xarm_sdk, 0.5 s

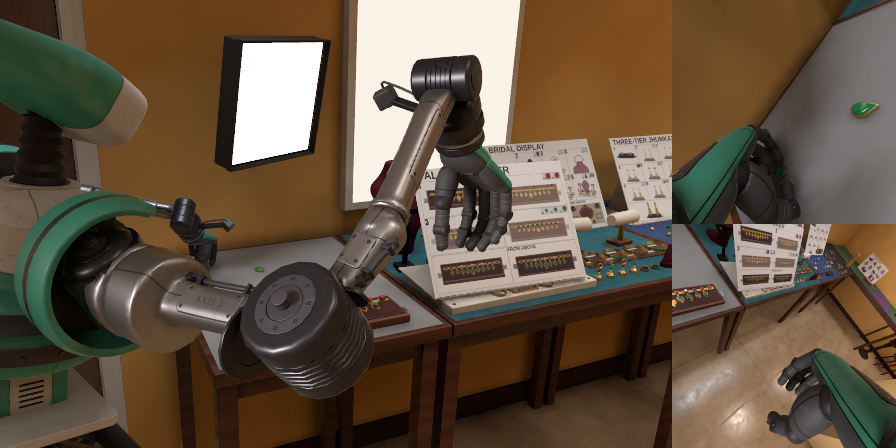R 419 -442 338, -19 0 -98, 98 0 -19, 36, tips 15 21 124, 21 72 125, 4 72 125, -12 73 122, -27 75 109. L 560 391 -3, 5 4 -100, -77 -64 -7, 16, tips 17 -25 107, 18 -68 108, 6 -44 70, -10 -41 62, -22 -40 56. Base. Camera -219 -862 600, 67 67 -31, 71 -70 2
right.set_servo_cartesian([419.2, -442.3, 337.7, -169.2, 0.1, 90.3])
right.set_gripper_position(323)
right.move_thumb(15.5, 20.9, 124.1)
right.move_index(21.1, 72.4, 125.5)
right.move_middle(4.5, 72.2, 125.0)
right.move_ring(-12.1, 72.9, 122.0)
right.move_little(-27.2, 74.8, 109.4)
left.set_servo_cartesian([559.7, 390.8, -2.7, -176.0, -0.1, -50.3])
left.set_gripper_position(143)
left.move_thumb(17.0, -25.0, 106.7)
left.move_index(17.6, -68.2, 107.7)
left.move_middle(6.3, -44.0, 69.9)
left.move_ring(-9.7, -41.0, 61.9)
left.move_little(-21.7, -40.1, 56.0)
base.move(0.0, 0.0, 0.0)

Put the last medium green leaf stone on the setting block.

right.set_servo_cartesian([419.3, -442.3, 337.6, -169.2, 0.1, 90.3])
right.set_gripper_position(322)
right.move_thumb(15.4, 20.5, 124.0)
right.move_index(20.9, 73.0, 125.2)
right.move_little(-27.3, 74.9, 109.4)
left.set_servo_cartesian([559.2, 390.7, 6.3, -176.0, -0.1, -50.3])
left.set_gripper_position(190)
left.move_thumb(16.3, -21.0, 106.5)
left.move_index(17.4, -68.9, 107.8)
left.move_middle(6.3, -43.2, 73.1)
left.move_ring(-9.7, -41.0, 65.4)
left.move_little(-21.7, -40.1, 58.2)
base.move(0.0, 0.2, 0.0)
